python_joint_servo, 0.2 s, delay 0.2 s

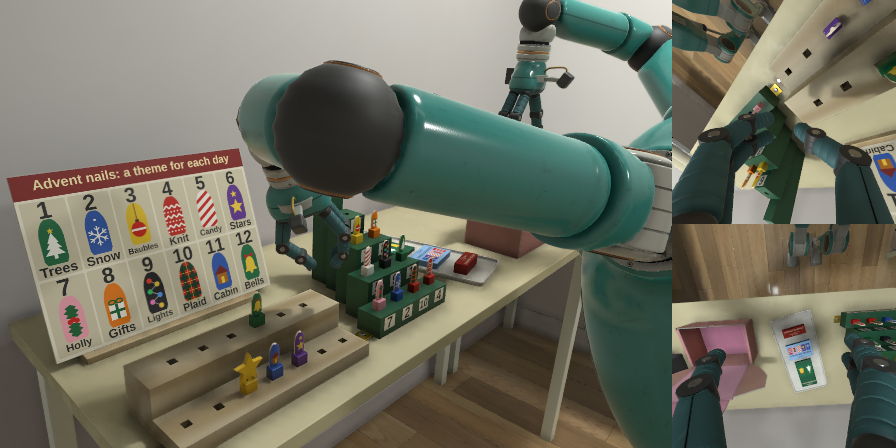R joints 146 82 -84 118 124 -98 -22, 392 -197 296, 0 0 -100, 0 100 0, 126, tips 0 -75 146, 12 74 147, -12 74 147. L joints 114 100 -87 110 -54 71 73, 452 288 152, -2 -42 -91, 71 63 -31, 22, tips 0 20 145, 12 -19 146, -12 -19 147. Torso joints 381. Base. Camera -59 794 449, 66 -68 -32, -71 -70 4
right.servo_j([2.541, 1.437, -1.474, 2.052, 2.168, -1.707, -0.386])
right.gripper.move(0.126)
right.move_thumb(0.000, -0.075, 0.146)
right.move_index(0.012, 0.074, 0.147)
right.move_middle(-0.012, 0.074, 0.147)
left.servo_j([1.998, 1.753, -1.523, 1.924, -0.943, 1.237, 1.274])
left.gripper.move(0.022)
left.move_thumb(0.000, 0.020, 0.145)
left.move_index(0.012, -0.019, 0.146)
left.move_middle(-0.012, -0.019, 0.147)
torso.move(0.381)
base.move(0.000, 0.000, 0.000)

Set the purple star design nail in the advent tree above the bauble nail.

left.servo_j([1.867, 1.921, -1.570, 1.944, -0.934, 1.169, 1.025])
left.move_index(0.012, -0.020, 0.146)
left.move_middle(-0.012, -0.019, 0.146)
